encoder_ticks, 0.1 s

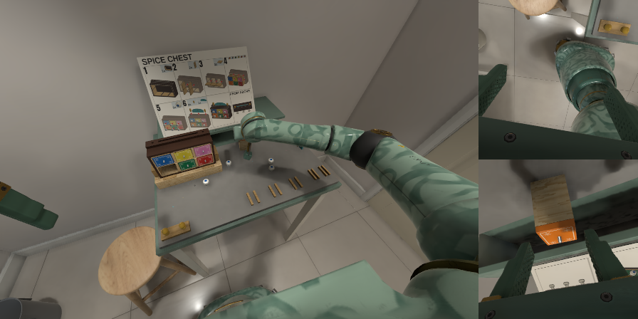R joints 74 34 -79 92 51 -83 96, 653 -189 912, 70 -10 -71, 13 99 0, 58. L joints 147 69 -109 136 161 -119 106, 307 275 1125, 0 0 -100, 0 -100 0, 110. Torso joints 311. Base. Head -16 48. Camera 153 -21 1345, 64 -18 -74, -27 -96 0
2888,2436,1148,3091,2631,1104,3143,58,3720,2838,804,3600,3879,693,3259,110,311,0,0,2048,1869,2595

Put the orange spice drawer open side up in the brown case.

2880,2417,1144,3038,2607,1151,3116,58,3719,2838,804,3600,3879,693,3259,110,311,0,0,2048,1871,2596
